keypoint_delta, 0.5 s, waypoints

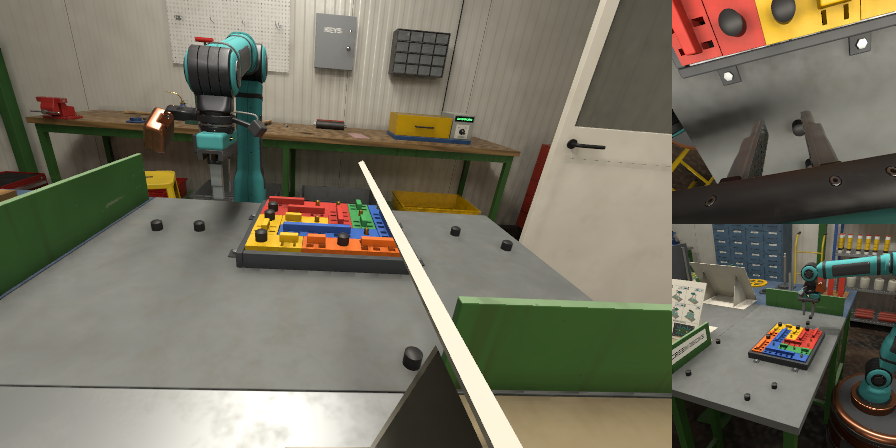R -225 213 637, 0 100 0, 4 0 -100, 37. Camera 303, 3 39 92, 100 -7 0

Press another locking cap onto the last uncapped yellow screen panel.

R451539486498500499499500499
